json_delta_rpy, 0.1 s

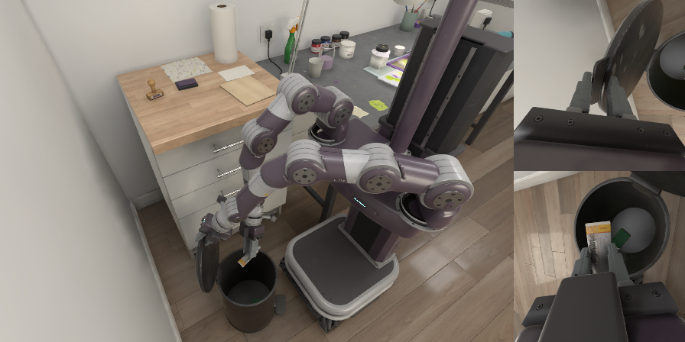R 414 -127 472, 35 40 -85, 16 -92 -36, 28. L 561 -186 606, 47 -34 -82, -67 47 -58, 26. Camera 651 356 1455, -35 -61 -71, -86 51 -1

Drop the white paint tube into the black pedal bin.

{"right": {"position": {"x": 4.4, "y": 5.9, "z": -21.8}, "rotation": {"roll": 0.6, "pitch": 0.3, "yaw": 0.4}, "grip": 0.13}, "left": {"grip": 0.25}}
